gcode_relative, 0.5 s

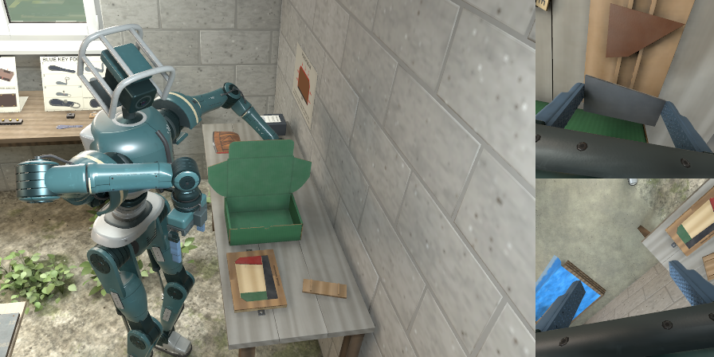R 388 -284 1248, 0 0 -100, 0 100 0, 110. L 340 545 832, 0 0 -100, 85 53 0, 100. Base. Camera 830 -1002 2064, -26 76 -59, 93 37 6

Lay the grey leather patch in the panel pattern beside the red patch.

T2 G91 G1 X-5.8 Y8.8 Z19.6 A-0.2 B0.1 C-0.2 S94.7
